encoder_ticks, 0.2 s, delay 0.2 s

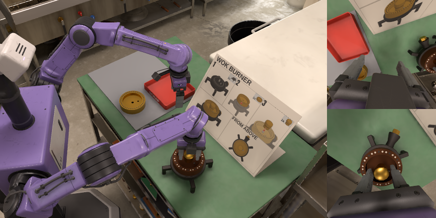R joints 131 3 35 69 -5 -85 157, 586 -80 106, 0 0 -100, 99 -17 0, 50. L joints 144 3 17 73 12 -88 42, 581 170 166, 0 0 -100, 0 -100 0, 94. Torso joints 686. Base. Camera 408 -650 1056, 9 64 -76, 99 -14 0
3540,2085,2452,2828,1994,1079,3838,50,3687,2088,2247,2875,2187,1050,2525,94,686,0,0,2048

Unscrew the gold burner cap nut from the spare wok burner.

3506,2128,2528,2827,1919,1043,3545,29,3688,2088,2247,2875,2187,1049,2525,94,686,0,0,2048
